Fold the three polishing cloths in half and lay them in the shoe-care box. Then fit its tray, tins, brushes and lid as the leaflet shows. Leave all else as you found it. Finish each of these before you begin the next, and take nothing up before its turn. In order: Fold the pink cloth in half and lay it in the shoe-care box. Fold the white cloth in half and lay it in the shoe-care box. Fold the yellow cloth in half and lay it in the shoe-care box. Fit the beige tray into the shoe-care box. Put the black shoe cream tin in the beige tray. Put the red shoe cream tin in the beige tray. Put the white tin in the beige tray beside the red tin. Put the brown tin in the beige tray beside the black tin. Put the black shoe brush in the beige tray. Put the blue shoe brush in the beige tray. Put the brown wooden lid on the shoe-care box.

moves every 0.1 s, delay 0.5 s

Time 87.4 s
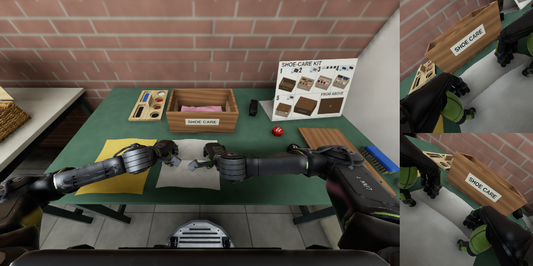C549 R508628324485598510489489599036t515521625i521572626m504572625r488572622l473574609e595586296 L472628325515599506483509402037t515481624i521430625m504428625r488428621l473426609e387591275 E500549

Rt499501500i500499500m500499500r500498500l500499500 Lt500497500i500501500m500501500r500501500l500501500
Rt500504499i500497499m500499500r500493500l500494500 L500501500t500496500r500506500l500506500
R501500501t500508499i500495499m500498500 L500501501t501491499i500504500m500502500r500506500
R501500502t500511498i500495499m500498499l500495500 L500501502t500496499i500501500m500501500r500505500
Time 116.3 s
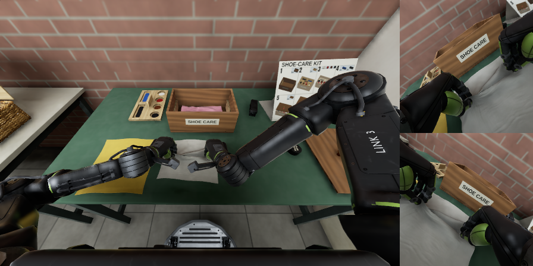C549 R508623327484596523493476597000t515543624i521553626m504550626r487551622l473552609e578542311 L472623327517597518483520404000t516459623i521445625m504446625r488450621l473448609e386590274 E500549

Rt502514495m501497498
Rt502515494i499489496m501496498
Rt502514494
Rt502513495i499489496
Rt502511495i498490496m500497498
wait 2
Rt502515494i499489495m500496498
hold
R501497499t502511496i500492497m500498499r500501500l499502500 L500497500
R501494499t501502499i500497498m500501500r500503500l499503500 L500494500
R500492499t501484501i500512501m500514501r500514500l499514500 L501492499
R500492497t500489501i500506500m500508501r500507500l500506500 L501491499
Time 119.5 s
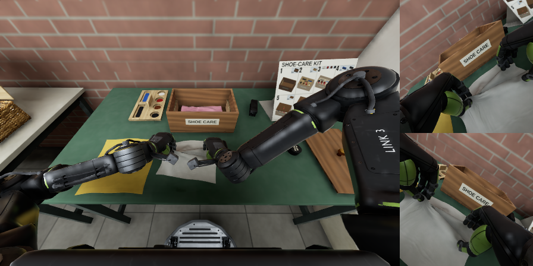C549 R507620326482596519493479598039t515520624i521574625m504574625r487575621l472576609e580540310 L472617327517597518483520404000t516459623i521445625m504446625r488450621l473448609e386588276 E500549

R499507500497500500500t500504500i500497500m500499500r500494500l500494500
R499506500498499500500t500501500i500499500r500499500l500499500
R499505500499499500500r500501500l500501500
R500503499499500500500i500501500 L501499499
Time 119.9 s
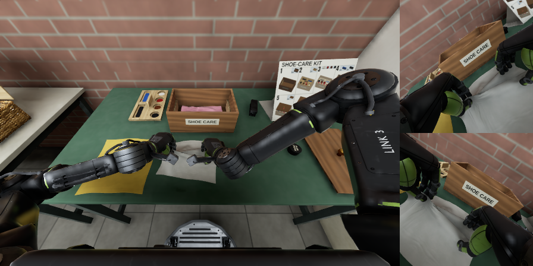C549 R505623327479597513492485599039t515520624i521573625m504574625r487574621l472576609e581541310 L472617327517597518483520404000t516459623i521445625m504446625r488450621l473448609e386588276 E500549

R500501499
R500500499
hold
hold
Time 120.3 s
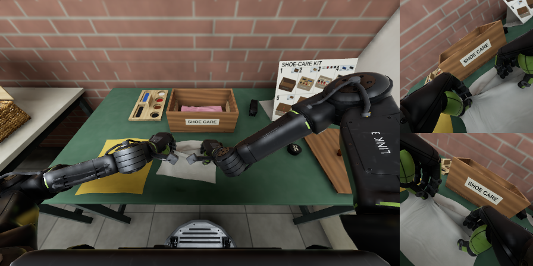C549 R504626327478597509492489599034t515522624i521571625m504572625r487570621l472572609e580543310 L472617327517597518483520404000t516459623i521445625m504446625r488450621l473448609e386588276 E500549

R501500499502500499500
R500501498505501498500t500504500i500496500m500496500r500496500l500496500
R500501499505501499500i500498500m500498500r500494500l500494500
R500501500505501500500t501505500i500498500r500494500l501494500
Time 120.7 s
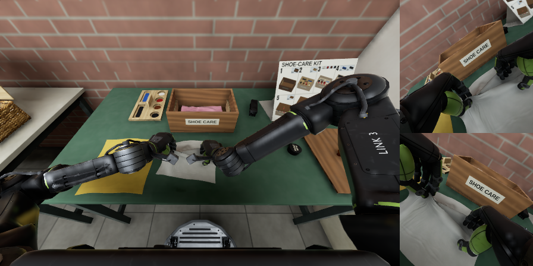C549 R504627327478597508492490599036t515521624i521572625m504572625r487573621l472575609e580544310 L472617327517597518483520404000t516459623i521445625m504446625r488450621l473448609e386588276 E500549

R501502502505501500500t501505499i500498499m500499499r500495500l501495500
R501502503504501499500e492503502
R501503503504501499500t501506499i500499500m500499500l500498500
R500503504505501500500
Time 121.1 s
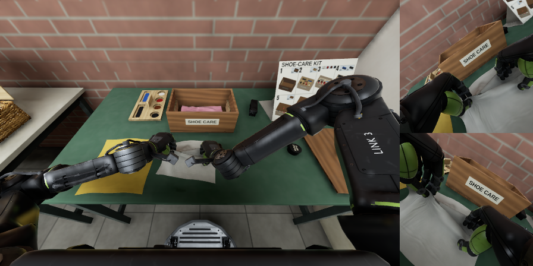C549 R504628327480597512492486599033t514523624i521570625m504570625r487571621l472573609e579544311 L472617327517597518483520404000t516459623i521445625m504446625r488450621l473448609e386588276 E500549

R501502502505501501500
R501503503504501500500
R501503503503501500500i500499500
hold
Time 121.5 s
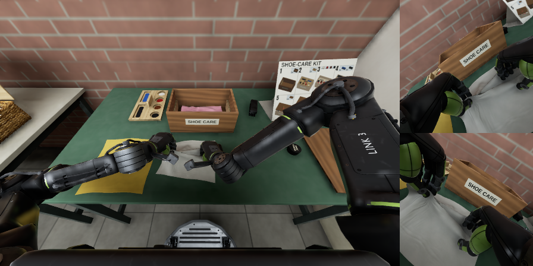C549 R504628328481597518493481598029t515524624i521568625m504569625r487565621l473567609e577546312 L472617328517597518483521404000t516459623i521445625m504446625r488450621l473448609e386588276 E500549

Rr500499500
Rm500499500l500499500
hold
hold
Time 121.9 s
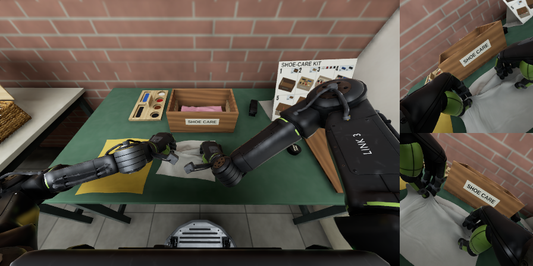C549 R503627328481596522494476597029t515524624i521568625m504569625r487565621l473566609e575547313 L472617328517597518483521404000t516459623i521445625m504446625r488450621l473448609e386588276 E500549

R501502501498500500500t501508499i500498500m500499500
R501502499496500499500t501512498i500496499m500498499
R501501500t501511498i500495499m500497499r500499500l500499500
R501499500501500500500t500506499r500498500l500498500
R501499500503500501500t500499500i500499500m500499500
R501499499503500501500t499497501i500501500r500498500l500498500
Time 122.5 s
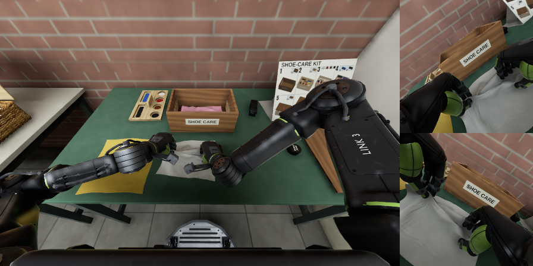C549 R504627328481596523494476597028t515525624i521567625m504568625r487564621l472566609e575547313 L472617328517597518483521404000t516459623i521445625m504446625r488450621l473448609e386588276 E500549

R501499500503500500500r500498500e494495502
R500499501503501500500m500499501e489491503
Rm500499500e492494502
R501500499l500499500
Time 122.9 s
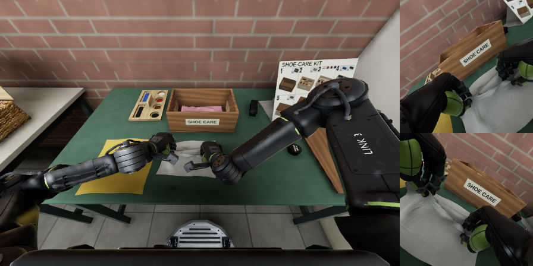C549 R504628328481596520494478597013t516536622i521562624m504565624r487562621l472564609e576546312 L472617327517597518483520404000t516459623i521445625m504446625r488450621l473448609e386588276 E500549

Rt501501500i500499500m500499500
hold
hold
Rr500499500
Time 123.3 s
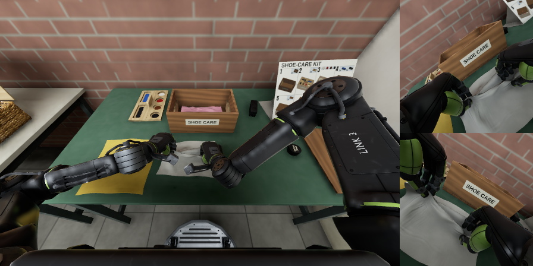C549 R504628328481595524494474596016t515533623i521563624m504565625r487560621l472563609e573546313 L472617327517597518483521404000t516459623i521445625m504446625r488450621l473448609e386588276 E500549

R500500500497499498500t500502500i500498500m500499500l500499500
R500500501495498497500t500503499
R499500502494497496500t500504499i500497500m500498499
R499500502493498496500t500503500i500499500r500499500
R500499501496499496500m500499500
R500499500i500499500r500499500l500499500
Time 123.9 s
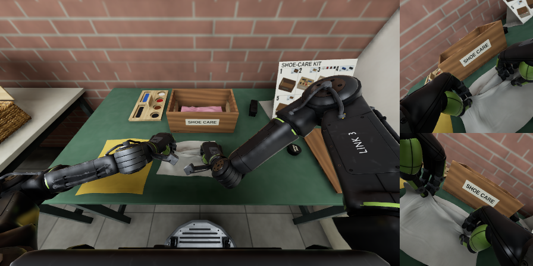C549 R504628328481595524495474596014t516534623i521562624m504564625r487560621l472562609e573546313 L472617327517597518483520404000t516459623i521445625m504446625r488450621l473448609e386589276 E500549

R500499500501500499500t500501500m500499500r500498500l500498500
Rt500502500i500498500m500498500
Rl500498500
R501500500m500498500r500499500
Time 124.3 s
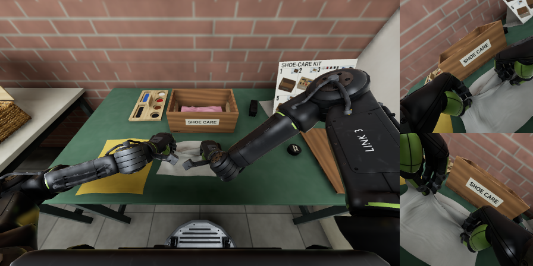C549 R504629329486598515490483598009t516537622i521560624m504562624r487559621l472561609e572541312 L472617327517597518483520404000t516459623i521445625m504446625r488450621l473448609e386589276 E500549

Rt500502499i500498500r500498500l500498500
Rt500503499m500498500
hold
hold
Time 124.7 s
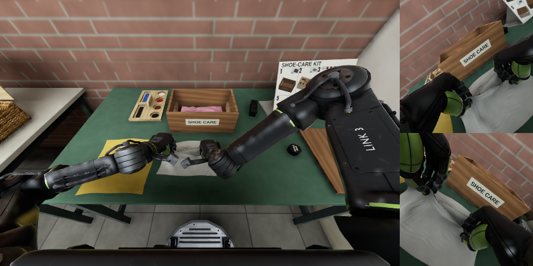C549 R503629329488598515490484598007t516538623i521559624m504561624r487557621l472559609e571541313 L472617327517597518483520404000t516459623i521445625m504446625r488450621l473448609e386589276 E500549

Rt500503500i500498500m500499500r500499500
Rt500502500l500499500
Rr500499500
Rt500503499i500497499m500499500r500498500l501498500
hold
R501499499m500499500
R501497499
R500495499
R500494499
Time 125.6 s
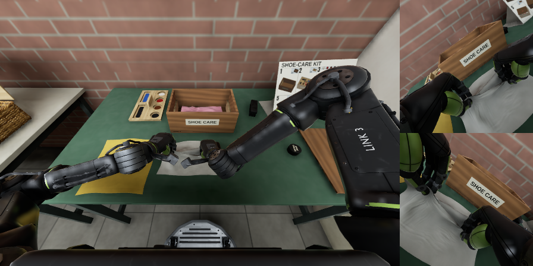C549 R504629329488598515490484598002t516540623i521557625m504557625r487553621l472555609e571541313 L472617327517597518483520404000t516459623i521445625m504446625r488450621l473448609e386589276 E500549

R501493499
R502491498
R502489498
R502488498
R501490498
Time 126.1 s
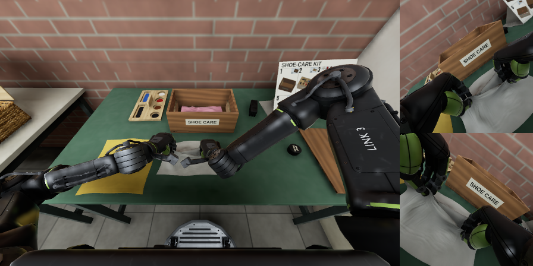C549 R503628329488598515490484598000t516541623i521556625m504556625r487552621l473555609e571540312 L472617327517597518483520404000t516459623i521445625m504446625r488450621l473448609e386589276 E500549

hold
R501498499
R501499500
hold
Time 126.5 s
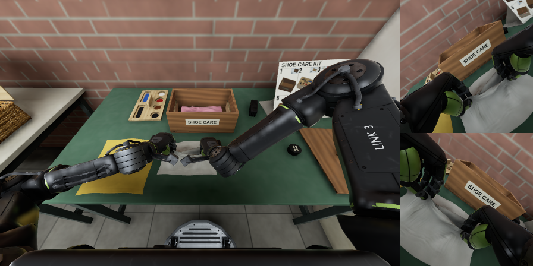C549 R504624329488598515490484598000t516541622i521556625m504556625r487552621l473555609e572537312 L472617327517597518483520404000t516459623i521445625m504446625r488450621l473448609e386589276 E500549

R501496499 L501498499
R502491499499499501500 L501496500498499499500
R503485499498499502500 L501492500497497499500
R505480499498499503500e513483490 L501490501496496500500
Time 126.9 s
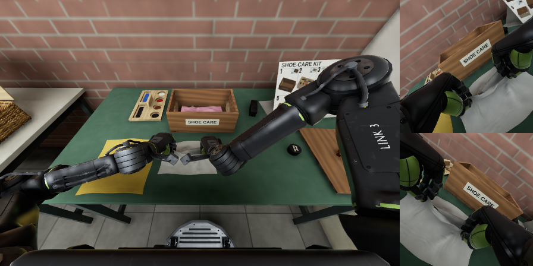C549 R504622329488598515490484598000t516541622i521556625m504556625r487552621l473555609e573536311 L472617327517597518483520404000t516459623i521445625m504446625r488450621l473448609e386589276 E500549

R505477498498499503500 L501486501496497500500e503493512
R505476499498499502500 L502483500496498500500
R504476500 L502479500
R503477501 L502478501
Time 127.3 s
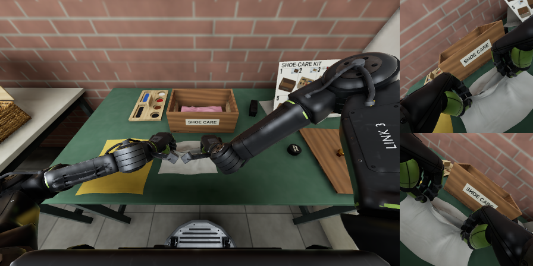C549 R504620329487598514489485598000t516541622i521556625m504556625r487552621l473555609e574534310 L472616327518597516485519403000t516459623i521445625m504446625r488450621l473448609e386588276 E500549

R503477501499500500500 L502476501499500500500
R503476501 L503476501
R503476502 L503476501
R504477502 L503476501
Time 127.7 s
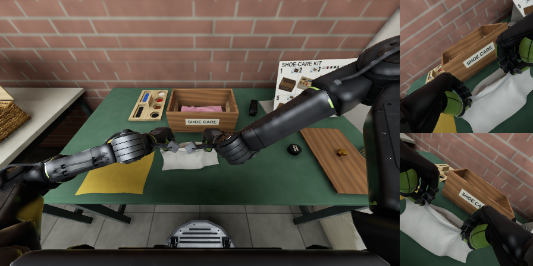C549 R506610329483598511488487598000t516541622i521556625m504556625r487552621l473555609e580526306 L472610328517598511489513402000t516459623i521445625m504446625r488450621l473448609e388586281 E500549

R504477503e506484487 L504476502
R504477503e506483486 L505476503
R505477504 L505477504499500500500
R505477504 L504477504
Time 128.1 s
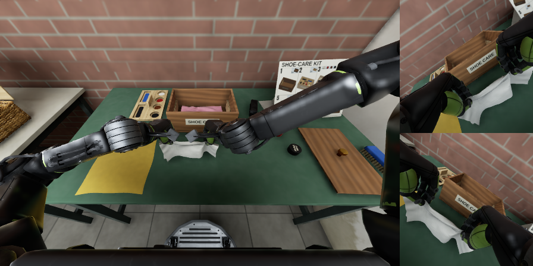C549 R507600329483598510488488599000t516541622i521556625m504556625r487552621l473555609e584519301 L473601329517598510489512401000t516459623i521445625m504446625r488450621l473448609e390582286 E500549

R504478504 L504478504
R504480503 L504479503
R503483503 L504483502
R502487502 L503488501e502491505
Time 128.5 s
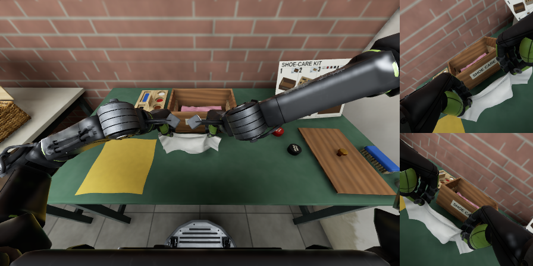C549 R508591331483598510488488599000t516541622i521556625m504556625r487552621l473555609e587512296 L474591330517598510489512401000t516459623i521445625m504446625r488450621l473448609e393578291 E500549

R501492500 L501492500
R501496499500500499500 L500496500
hold
hold
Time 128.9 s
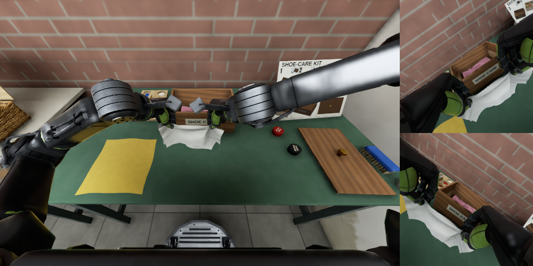C549 R510582333483598510488488599000t516541622i521556625m504556625r487552621l473555609e590508290 L476582332517598510489512401000t516459623i521445625m504446625r488450621l473448609e396573296 E500549

hold
hold
hold
hold
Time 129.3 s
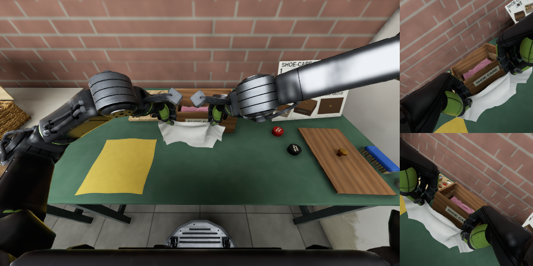C549 R510579333483598510488488599000t516541622i521556625m504556625r487552621l473555609e591506289 L476580333517598510489511401000t516459623i521445625m504446625r488450621l473448609e397570297 E500549

hold
hold
R499500500500500503500 L501497499500500502500
R498501500500500506500 L501495500501500504500
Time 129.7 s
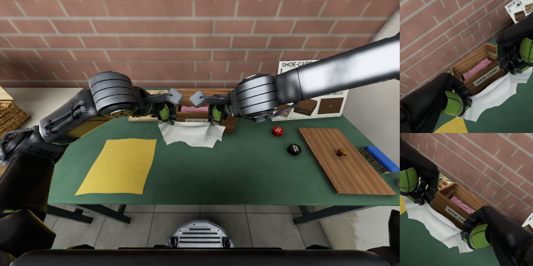C549 R510579333484598510488488599000t516541622i521556625m504556625r487552621l473555609e591506289 L476580333517598510489512401000t516459623i521445625m504446625r488450621l473448609e397570297 E500549

R497503501500500508500 L502493501501500506500
R497503501500500509500 L502492501500500507500e508483509
R496504501500500510500 L502491501500500508500e507479509
R495503500500500511500 L501491501500500509500e508479509
R495503500501500511500 L502491501500501509500e508479508
R496504501501500511500 L502492500500500508500e509480507
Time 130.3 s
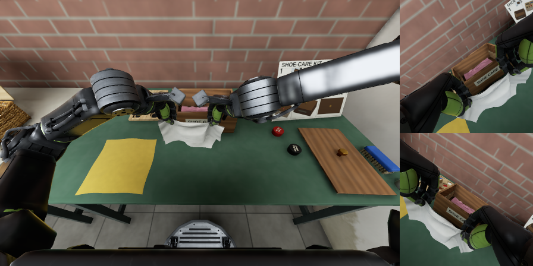C549 R509580333478597510489488599000t516541622i521556625m504556625r487552621l473555609e592508289 L476579333513599510488512401000t516459623i521445625m504446625r488450621l473448609e399569299 E500549

R496503501500500511500 L501491500500500508500e509481506
R495504501500500511500 L501492501500500509500e509481506
R495504501501500511500 L501491501501500509500e508480505
R495504501500500511500 L501491501501500508500e509481504
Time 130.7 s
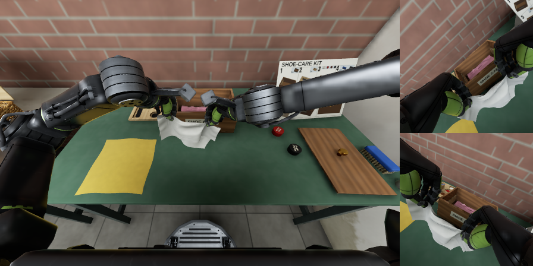C549 R507581334464593510491486599000t516541622i521556625m504556625r487552621l473555609e596513290 L476575334500599510487510401000t516459623i521445625m504446625r488450621l473448609e402561302 E500549

R495503501500501510500 L502491501500500508500e509482504
R495504501500501510500 L501492501500500508500e509482503
R495504500500500511500 L501492500500501508500e509482502
R495504501501500511500 L501491501500500508500e509482502
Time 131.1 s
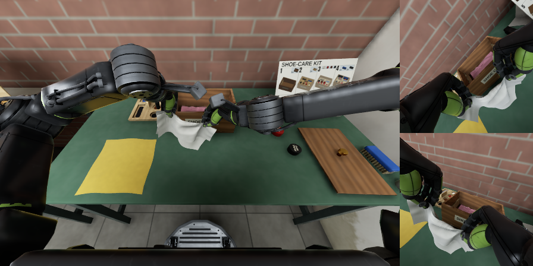C549 R504583335450586510493484599000t516542622i521556625m504556625r487552621l473555609e601522292 L476572335487599510486509401000t516459623i521445625m504446625r488450621l473448609e405552305 E500549

R494504501501500511500 L502492501500500509500e511482502
R495504501500500511500 L501492501501500509500e510482501
R495504501500500511500e507535499 L501492501501501508500e509483500
R493503500500500511500e507546498 L500492501500500508500e509484500
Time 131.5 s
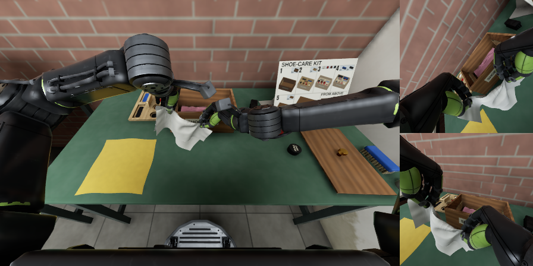C549 R502585336437577511496484599000t516542622i521556625m504556625r487552621l473555609e604531293 L476569336476596511484507401000t516459623i521445625m504446625r488450621l473448609e409545307 E500549

R493504500500500510500t500503499i500497499m500499500e505555495 L501493500500500508500e510485500
R495504501501500509500t500505499i500496499e503556491 L501493500500500507500i499509497e508484498
R498502501501501507500t500503499i500497499e501545490 L500495500500500505500e506486497
R499501500500501504500t500505499i499496499m500499500l500499500e500531492 L500496500500500503500e503489498
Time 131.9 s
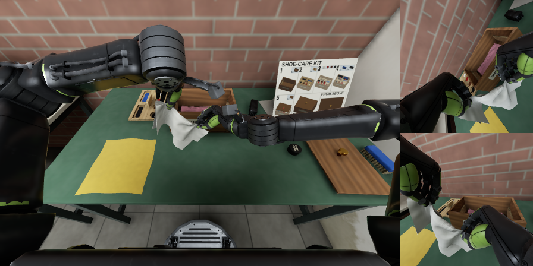C549 R499587337426566511499483598000t516542622i521556625m504556625r487552621l473555609e607542293 L476566336463592512483506402000t516459623i521445625m504446625r488450621l473448609e414537307 E500549

R498500500500500502500t500503499r500499500e499516496 Lt501488495r500501500
Rt500502499i500497499 Lm500504499l500501500
Rt500503499i500496499l500499500
Rr500499500
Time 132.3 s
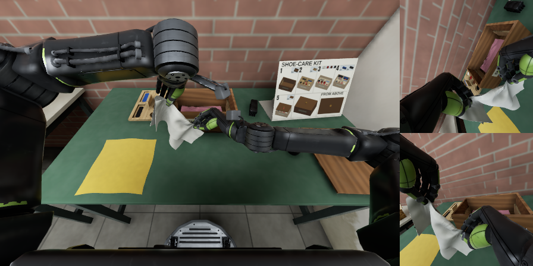C549 R497588338417555511501482598000t516542623i521556625m504555625r487552621l473555609e610563291 L476563337453588511483504402000t516459623i521445625m504446625r488450621l473448609e418529307 E500549

Lt501487495
Li500509497
R499499498
L498500498
